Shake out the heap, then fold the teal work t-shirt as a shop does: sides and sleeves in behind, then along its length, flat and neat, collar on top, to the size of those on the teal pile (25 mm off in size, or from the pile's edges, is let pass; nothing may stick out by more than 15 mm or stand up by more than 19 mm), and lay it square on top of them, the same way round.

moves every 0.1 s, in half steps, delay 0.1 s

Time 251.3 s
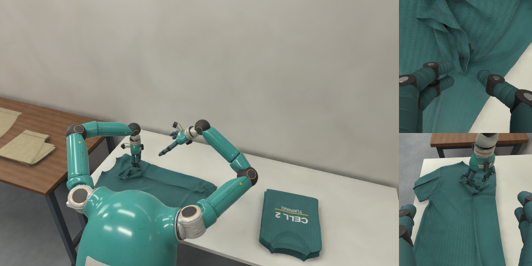C536 R465750557427564524532500595126t500425646i512574646m488574647e559750501 L418811588500600499507501600030t500524645i512477647m488477647e361729546

hold
hold
L495490497
L489482496
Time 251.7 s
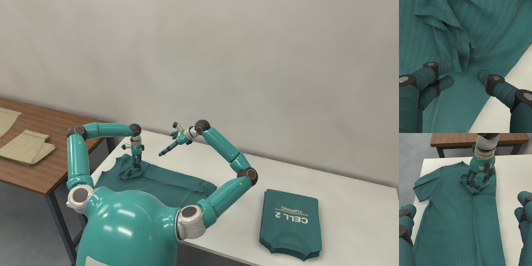C536 R465751557427564524532500595126t500425646i512574646m488574647e559750501 L419811588500600499506501600030t500524645i512477647m488477647e360731547

L483470496
L478462492
L478458492
L478460492
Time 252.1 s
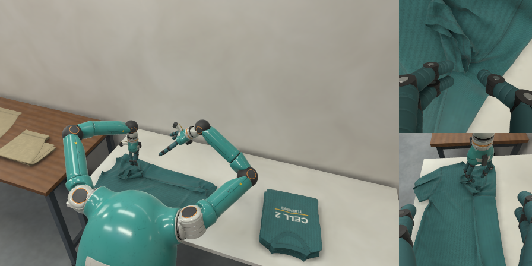C536 R465750557427564524532500595126t500425646i512574646m488574647e559750501 L415804586500600500506500600030t500524645i512477647m488477647e357729544

L482468494
L487478497
L494488499
hold
